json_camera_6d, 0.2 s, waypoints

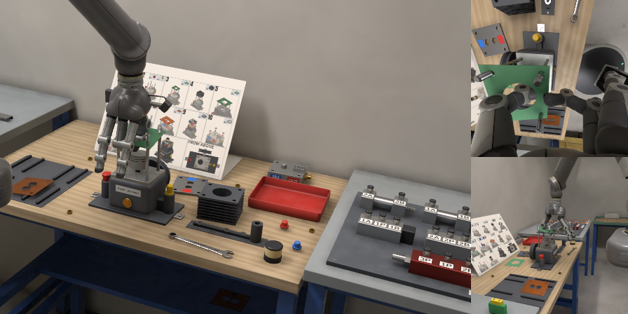R -257 -13 1629, -6 89 45, -34 40 -85, 0, tips 0 -21 159, 30 108 170, 0 1 139, -30 100 174. Base. Camera 1596, 9 -92 -39
{"arm": {"position": [-0.257, -0.013, 1.629], "rotation": [0.937, 0.206, -0.282, -0.343, 0.400, -0.850], "gripper": 0.000, "thumb": [0.000, -0.021, 0.159], "index": [0.030, 0.108, 0.170], "middle": [0.000, 0.001, 0.139], "ring": [-0.030, 0.100, 0.174]}, "base": [0.000, 0.000, 0.000]}

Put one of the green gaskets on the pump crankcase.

{"arm": {"position": [-0.256, -0.008, 1.637], "rotation": [0.938, 0.208, -0.279, -0.341, 0.387, -0.857], "gripper": 0.004, "thumb": [0.000, -0.018, 0.156], "index": [0.030, 0.107, 0.170], "middle": [0.000, 0.009, 0.159], "ring": [-0.030, 0.101, 0.174]}, "base": [0.000, 0.000, 0.000]}
